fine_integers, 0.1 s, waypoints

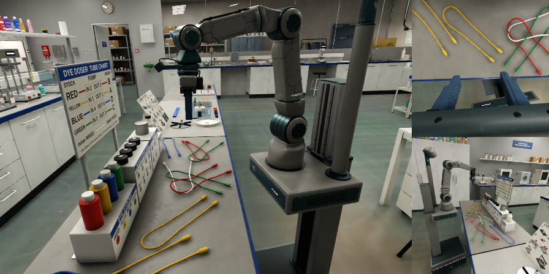R 473 85 398, 3 -1 -100, -17 -99 0, 60. Base. Camera 581 835 599, -20 -91 -35, -97 22 -3
47267,8513,39845,31265,-2617,496,5974,0,0,0

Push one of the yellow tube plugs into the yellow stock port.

46699,7510,35833,30432,-6907,1291,3011,9,0,5
